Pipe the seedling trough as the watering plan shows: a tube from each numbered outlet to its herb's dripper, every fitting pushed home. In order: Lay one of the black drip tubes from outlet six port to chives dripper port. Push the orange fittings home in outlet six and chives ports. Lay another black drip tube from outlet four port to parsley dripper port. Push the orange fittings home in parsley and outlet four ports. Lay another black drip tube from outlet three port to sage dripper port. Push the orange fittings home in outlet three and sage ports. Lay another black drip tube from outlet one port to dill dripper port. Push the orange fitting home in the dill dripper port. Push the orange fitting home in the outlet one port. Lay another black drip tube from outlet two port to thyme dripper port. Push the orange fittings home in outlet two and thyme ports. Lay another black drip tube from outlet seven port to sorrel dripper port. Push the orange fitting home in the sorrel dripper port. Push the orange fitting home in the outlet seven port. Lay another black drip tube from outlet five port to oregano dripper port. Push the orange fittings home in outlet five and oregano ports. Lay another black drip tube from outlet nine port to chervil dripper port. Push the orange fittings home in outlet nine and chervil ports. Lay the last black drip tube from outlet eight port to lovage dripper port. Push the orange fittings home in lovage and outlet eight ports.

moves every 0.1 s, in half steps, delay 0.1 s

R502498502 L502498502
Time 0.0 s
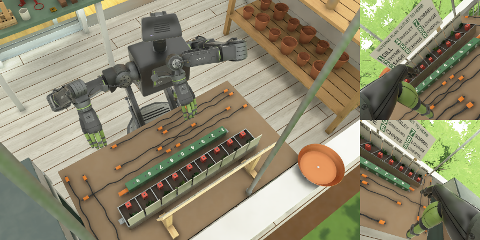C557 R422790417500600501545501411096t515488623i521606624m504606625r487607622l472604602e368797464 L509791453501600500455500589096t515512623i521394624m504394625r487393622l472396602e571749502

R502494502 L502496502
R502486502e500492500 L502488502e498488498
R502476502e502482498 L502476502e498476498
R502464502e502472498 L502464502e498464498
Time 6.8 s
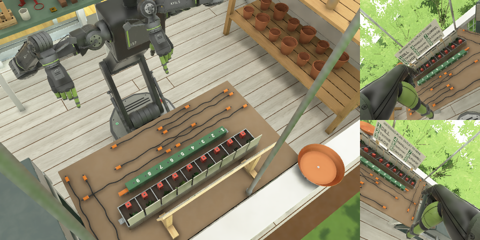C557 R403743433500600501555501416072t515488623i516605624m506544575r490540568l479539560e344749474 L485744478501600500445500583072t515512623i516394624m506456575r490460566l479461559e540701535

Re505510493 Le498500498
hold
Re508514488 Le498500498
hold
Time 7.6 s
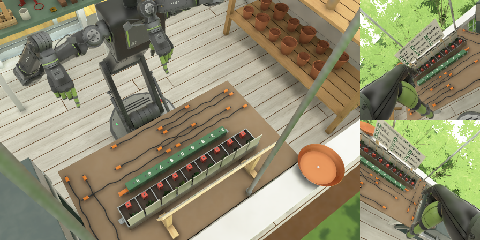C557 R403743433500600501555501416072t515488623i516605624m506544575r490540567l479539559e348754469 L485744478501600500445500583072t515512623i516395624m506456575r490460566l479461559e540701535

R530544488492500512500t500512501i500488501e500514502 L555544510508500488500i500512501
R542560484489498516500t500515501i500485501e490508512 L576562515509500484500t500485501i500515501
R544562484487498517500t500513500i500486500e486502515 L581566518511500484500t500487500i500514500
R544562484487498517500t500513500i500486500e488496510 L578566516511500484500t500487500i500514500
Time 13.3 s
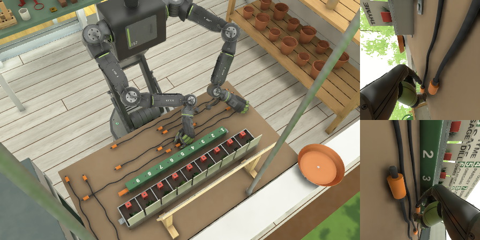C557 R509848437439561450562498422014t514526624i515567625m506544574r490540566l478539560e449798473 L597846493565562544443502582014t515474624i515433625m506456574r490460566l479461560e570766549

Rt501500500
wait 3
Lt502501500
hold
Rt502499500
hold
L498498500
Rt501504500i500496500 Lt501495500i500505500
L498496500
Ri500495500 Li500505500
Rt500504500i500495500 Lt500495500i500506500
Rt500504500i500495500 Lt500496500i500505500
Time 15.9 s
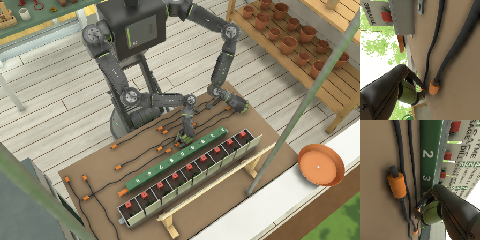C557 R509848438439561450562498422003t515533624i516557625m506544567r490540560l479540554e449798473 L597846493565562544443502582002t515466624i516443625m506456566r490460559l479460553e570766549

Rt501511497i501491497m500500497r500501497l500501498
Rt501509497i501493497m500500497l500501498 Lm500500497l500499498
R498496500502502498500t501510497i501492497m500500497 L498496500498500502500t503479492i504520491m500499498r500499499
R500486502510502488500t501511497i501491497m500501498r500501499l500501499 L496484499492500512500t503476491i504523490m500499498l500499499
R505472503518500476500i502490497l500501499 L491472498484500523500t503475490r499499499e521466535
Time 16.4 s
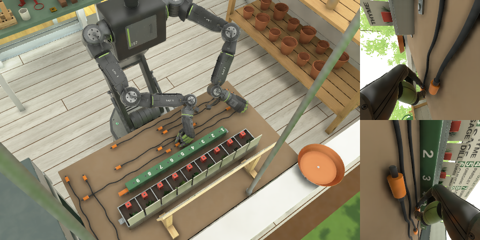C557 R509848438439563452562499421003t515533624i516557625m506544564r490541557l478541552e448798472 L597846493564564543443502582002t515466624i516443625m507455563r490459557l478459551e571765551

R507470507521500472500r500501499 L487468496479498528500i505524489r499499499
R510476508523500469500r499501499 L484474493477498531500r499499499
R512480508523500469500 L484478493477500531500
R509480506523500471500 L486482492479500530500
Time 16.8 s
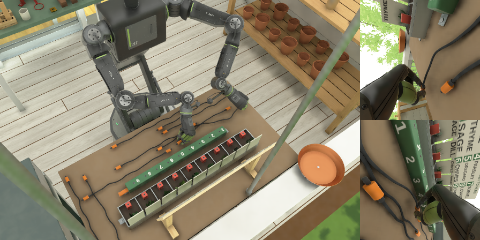C557 R511844439453579462561498421003t515533624i517557625m506545563r490542556l478542551e442799468 L595842492550580534442502582001t514465624i516443625m507455563r490458556l478458551e574760558

R505480505523500471500 L486482492479500530500
R503480504523500469500 L482478491479500530500
R494478499519508470500 L468470483479498528500
R487472494513516471500e466504490 L453462474478494524500e502486512
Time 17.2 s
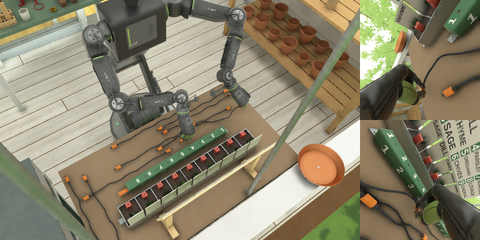C557 R514840441472593477561498421003t515533624i517557625m506545563r490542556l478542551e435800465 L591839489530593520442501582001t514465624i516443625m507455563r489458556l478458551e577758568

R478468490509520470500 L441456468480492522500e500488500
R469468487507522470500 L437452465479492520500e499492494
R467468484507522472500 L435454465479492520500e498494490
R467468484507522472500t502512496i501489496r500501500 L435454465480492522500e500494490
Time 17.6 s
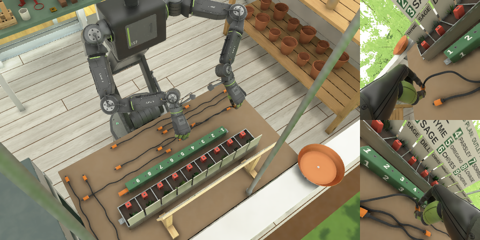C557 R510833439494599488546492412003t515533624i517557625m506545563r490542556l478542551e424802464 L577829481510599503437504578001t514465624i516443625m507455563r489458556l478458551e577755569

R467464484507522472500t502511497i501490497 L435452465480490522500
R465468486507524472500t502512496i501489496e460512503 L433454468481490520500
R468464481507524470500t502515495i502486495 L435448465479492520500
R468474481507522472500t502511497i502490497r500501499 L436456463480492522500
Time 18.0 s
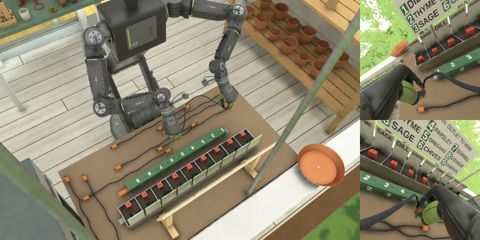C557 R504826435515599492527489405003t515534624i516557625m506545563r490543556l478542551e415805464 L562818473495599488431505572001t514465624i516443625m507455563r489458556l478458551e577753566

R470480479507522472500 L439464458482492522500
R473482474507522472500 L446466451481492520500
R474486470506520475500i501489496 L455476431481492518500
R476490468504518479500 L464488413484494515500t505476490r500499500
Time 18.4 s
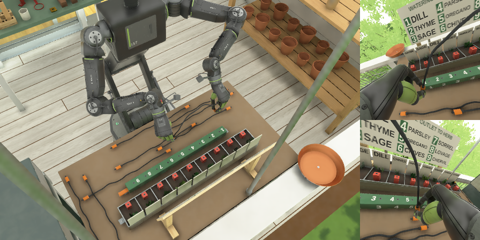C557 R498822430534594494509490401003t515534624i517558626m506545563r490543556l478542551e408808466 L549811462480594473426504567001t514465624i516443625m507455563r489458556l478458551e575756559

R479494463505516481500 L470496402486494515500e470518422
R483498460505516481500 L475502399486494513500e466516425
R485502460505516481500 L479502398484494513500e460520424
R485504462505516481500 L480502400486494513500e454524427
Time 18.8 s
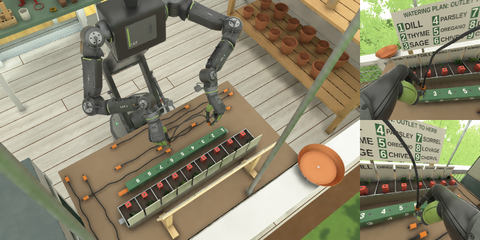C557 R495821421547588492495494400003t515534624i516557625m506545563r490543556l478542551e404809468 L542810440471588463423502564001t516465624i516443625m507455563r490457556l478458551e567760542

R487504462505516481500 L478502400486494513500e449524430
R489508463503514481500 L478506404486494513500e442524429
R492516467503512485500 L488516421487494508500
R497526472502508489500 L495526440491496506500
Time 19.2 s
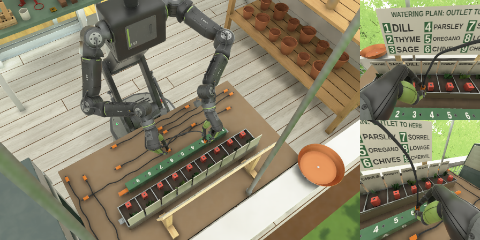C557 R493823412558581489483499401003t515534624i516557625m506545563r490543556l478542551e402811470 L537811417464581454420499561001t516465624i516443625m507455563r490457556l478458551e556765528

R504536479501504494500 L504538465494498503500
R506538487 L509538484
R504522497 L508526497
R502506502
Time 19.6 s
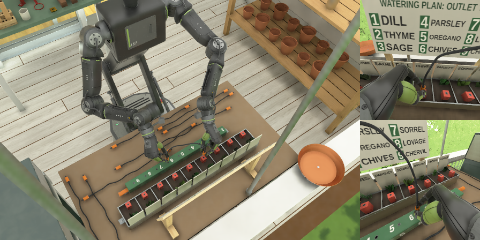C557 R493830408560579489480501402003t515534624i516557625m506545563r490543556l478542551e402812471 L537818410463579451420499560001t516465624i516443625m507455563r490457556l478458551e550769524

hold
hold
hold
Rt500511496
R503496504 L503498506
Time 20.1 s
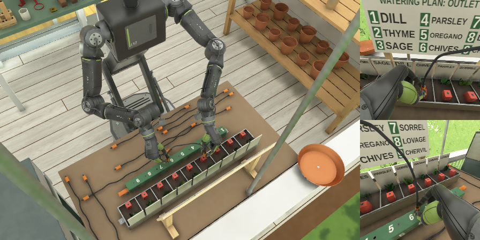C557 R493831407560579488480500402003t515534624i516557625m506545563r490543556l478542551e403812472 L537819410463579450420500560001t516465624i516443625m507455563r490457556l478458551e550770524

L503498506
hold
R501496504 L501498504
hold
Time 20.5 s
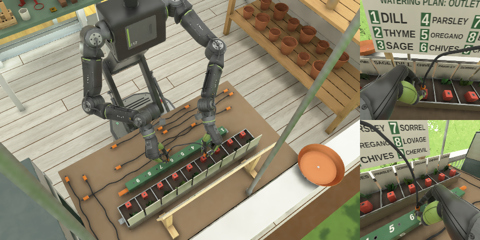C557 R494831408560579488480500402003t515534624i516557625m506545563r490543556l478542551e403813472 L538820410463579450420500560001t516465624i516443625m507455563r490457556l478458551e550770524

hold
R501502504490500502500 L498496500500500498500
R503508506484500503500 L496496499
R503508506488500500500 L493496497498500498500
R500506502e498500500 L494496499497500496500
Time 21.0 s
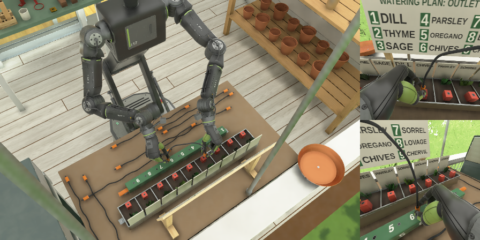C557 R494832408559579483480493402003t515534624i516557625m506545563r490543556l478542551e403814473 L537820409464579450420501559001t516465624i516443625m507455563r490457556l478458551e550770524

R498506502 L496500501t503476490
R498504502 L498504500
L500506502
L501504504
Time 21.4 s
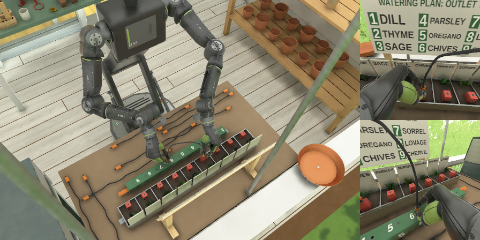C557 R494833408560578482480492402003t515534624i516557625m506545563r490543556l478542551e402814473 L536820409465579450420502560001t516465624i516443625m507455563r490457556l478458551e549771523

hold
Lt502482492
hold
Lt499501502i500498502m500502512r500503510l501503509
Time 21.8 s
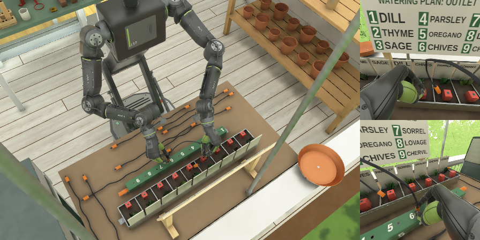C557 R494833408560578482480492402003t515534624i516557625m506545563r490543556l478542551e402814473 L537821409465579450420502560000t516459622i517450623m507455563r490457556l478458551e549771523

hold
Lt499500502i500499502
Lt499496500i500503500
Lt500495500i500504499
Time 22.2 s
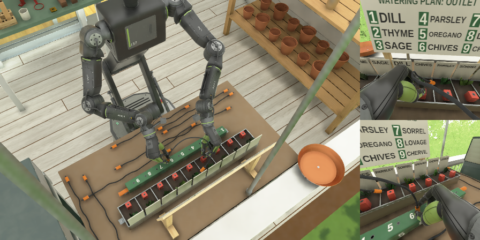C557 R494833408560578482480492402003t514534624i516557625m506545563r490543556l478542551e402814473 L537821409465579450420502560000t515461624i517447626m507457574r490460565l479461559e549771523

Lt500494500i501505499
Lt500494500i501505499
Lt500493499
Lt501491497i501509497m500500499l500500499
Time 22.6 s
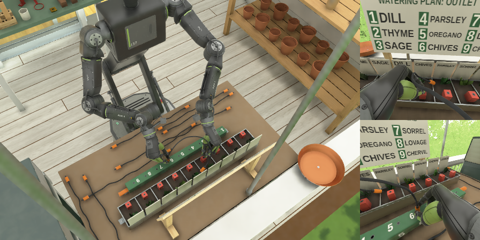C557 R494833408560578482480492402003t514534624i516557625m506545563r490543556l478542551e402814473 L537821409465579450420502559000t514459626i517448626m507457575r490460566l479461560e549771523

Lt502479492i503519492m500500497r500500497l500500498
Lt503469487i505528486l501500497
Lt504469487m500500497r500500497
Li505527486m500500497r500500497l501499497
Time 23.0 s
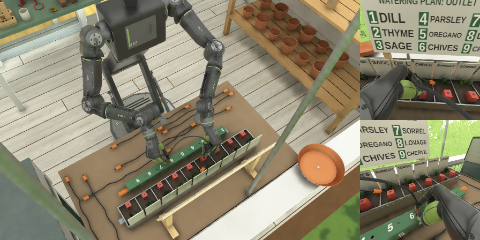C557 R494833408560578482480492402003t514534624i516557625m506545563r490543556l478542551e402814473 L537821409465579450420502559000t512457625i517450625m507457572r490460563l479461557e549771523

Lm500500497r500500497
Lm500500497r500500497l500500498
Lm500500497r500499497l500500498
Lm500500497l500500498
Lm500500497r500499497l500499498
Lm500500497r500499498l500499498
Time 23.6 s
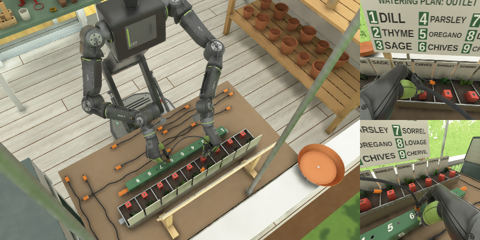C557 R494833408560578482480492402003t514534624i516557625m506545563r490543556l478542551e402814473 L537821409465579450420502559000t511457625i517450625m507456566r490459558l478460553e549771523

Lm500500497r500499498
Lm500499498r500499499l500499499
Lm500499498r500499499l500499499
Lr500499499
Lr500499499
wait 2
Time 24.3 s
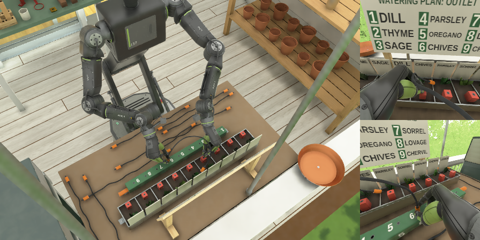C557 R494833408560578482480492402003t514534624i516557625m506545563r490543556l478542551e402814473 L537821409465579450420502559000t511457625i517450625m507455563r490457556l478458551e549771523

hold
hold
hold
hold
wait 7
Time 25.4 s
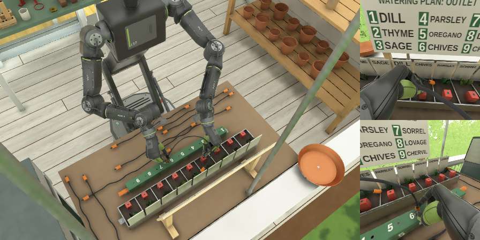C557 R494833408560578482480492402003t514534624i516557625m506545563r490543556l478542551e402814473 L537821409465579450420502559000t511457625i517450625m507455563r490457556l478458551e549771523

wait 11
R500494502 L499492506
R500478502 L498464525t506476490i504522489m500500501r500500501l500500501
R500456502 L498434547t505493496i501506496m500500502r500501502l501501504
R499426504 L500428569t504512499i498485501m500500506r500502505l501502507
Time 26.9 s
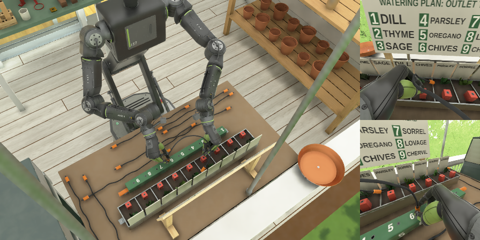C557 R494832408560578482480493402003t514534624i516557625m506545563r490543556l478542551e402814473 L536818411465579450420502559000t511457625i517450625m507455563r490457556l478458551e551770525

R501402504 L503442583t503517499i498484500m500501509r500502508l500502504e557470557
R500392502t502512497i502489496 L510460590507502495500r500501507e551468558
R500392502t502511497i502490496 L515480595514502487500m500501504l500500502e545468559
R500392502 L520494596518502485500m500500502r500500502
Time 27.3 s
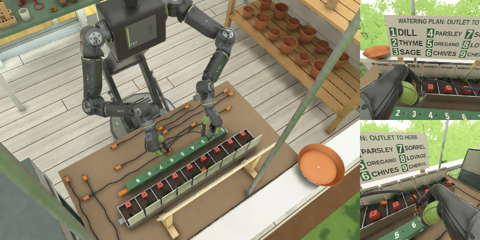C557 R494810408560578482480492402003t514533624i516557625m506545563r490543556l478542551e406807465 L538806430468581452420503560012t515472624i515434625m507456573r490460564l478461556e566762541

R500390502e529456460 L524504597518502485500
R500390502i501490497e531450460 L526508597518502485500r500500501l501500501
R498390502e536448461 L528508597518502485500
R501392504e538446465 L526508595518502485500
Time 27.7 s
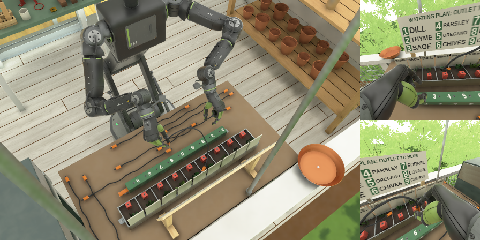C557 R494787408560578482480492402003t515533624i516557625m506545563r490543556l478542551e413797457 L545807451478590462421506561015t515474624i515433625m507456574r490460566l479460559e573758554

R500392502e539440467 L526508595517502483500l500501501
R498392502 L526506595517502483500
R501396506 L526510597519502484500
R510406521499498506500 L526510597519500484500
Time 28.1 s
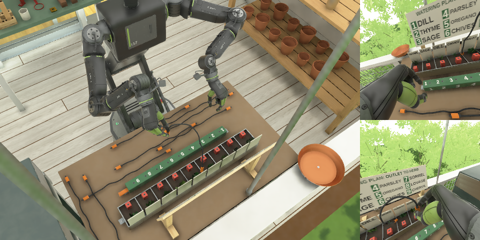C557 R494766408560578482480492402003t515533624i516557625m506545563r490543556l478542551e419787451 L550809469488595472422508562015t515474624i515433625m507456574r490460566l479461559e576756565

R521426535497496515500 L526508595518500485500
R531448547496492523500 L526508595517502483500
R537468556495488529500e542438494 L525508593517502483500e502488565
R542480565494488534500e518412485 L523508593518502485500e496488568
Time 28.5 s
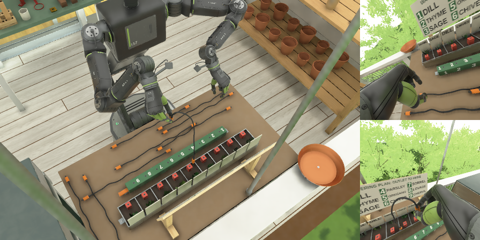C557 R499750415552584482485489402003t515533624i516557625m506545563r490543556l478542551e430773448 L557812490500599485423510564015t515474624i515433625m507456574r490460566l479461560e578754579

R545486567494488534500t502512496i502489496e501384482 L523508593518500485500e494494568
R540490566494488534500t502515495i502486494 L523508593518500485500
R541492568496488533500t503517494i503484493e524388510 L522508587516502485500
R545492569496488533500t502515495i502486495e528380521 L514506552510500490500
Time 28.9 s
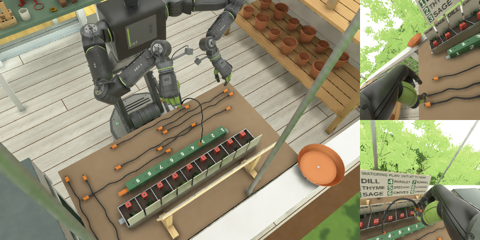C557 R508748429530594481498481402003t515534624i516557625m506545563r490543556l478542551e434752446 L564814511512599497425511565015t515474624i515433625m507456574r490460566l479461560e577753595

R542488565496490533500t503517494i503485494e543398535
R543492567496488533500t503520493i503482493e557420546 L496498499
R542492565496488533500t503522492i504479491e561428556
R540494566494488534500t502515495i502486495m500500499e562444562
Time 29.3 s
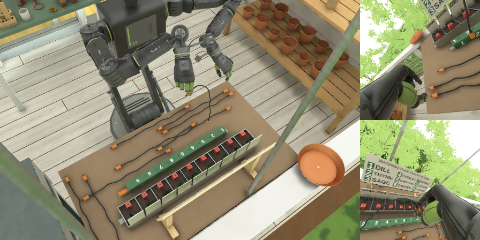C557 R519747446503598479513479403002t515534624i516557625m506545563r490543556l478542551e447725456 L566815518516599501426511566015t515474624i515433625m507456574r490460566l479461560e576753600

R538496564494488534500t502517494i503484494e559452566
R528508552494488534500t502510497i502490497e548458560 L498496502
R517520538494488532500e536466552
R508530521496488531500e528480542
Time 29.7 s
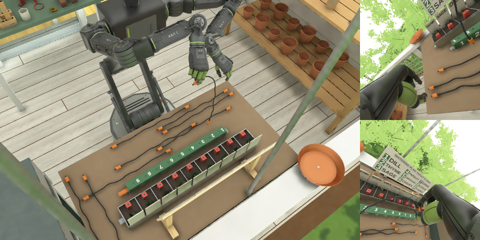C557 R526747457482595474526479406002t515534624i516557625m506545562r490543556l478542551e456718467 L566815518516599501426511566015t515474624i515433625m507456574r490460566l479461560e576753600

R499536508496488533500e525500528
R490544500494488534500t501512496i501488495e523514514
R485552495494488534500t501511497i501489496
R482556491494488534500
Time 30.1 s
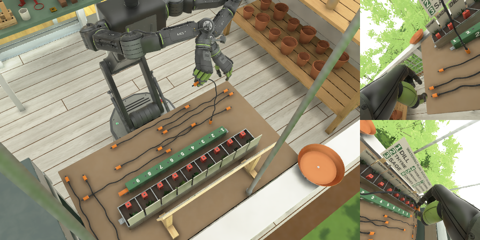C557 R525757459458585467540485410003t515534624i516557625m506545562r490543556l478542551e462718473 L566815518516599502426511566015t515474624i515433625m507456574r490460566l479461560e576753600

R482556489496488533500i502490497
R480556489496488533500e515540493
R475558488494488532500e514546489
R469564485494490525500e505544483
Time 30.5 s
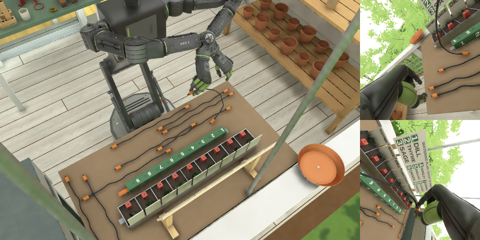C557 R521769456441570460551494414003t515534624i516557626m506545562r490543556l478542551e464726471 L566815518516599501426511566015t515474624i515433625m507456574r490460566l479461560e576753600

R462568481497494519500e493542475
R453576476498498511500e484544466
R444580472e472550456
R440582470e465548455
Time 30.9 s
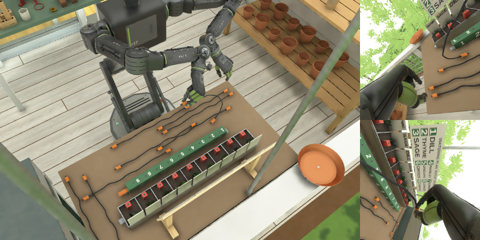C557 R514783452435561455555498417003t515534624i517557626m506545562r490543556l478542551e462733466 L566815518516599502426511566015t515474624i515433625m507456574r490460566l479461560e576753600

R440582472e470524469
R440582472e476512478
R440580472t501512496i501488495e471522475
R440580472t501511497i501489496e469534473
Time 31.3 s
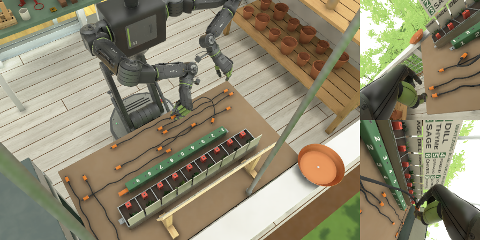C557 R499804445435561455555498417003t515534624i517557626m506545562r490543556l478542551e453741456 L566815518516599502426511566015t515474624i515433625m507456574r490460566l479461560e576753600

R438580471
R437580469
R435578467i502490496e457550473 Le500500502
R429570466500500500500
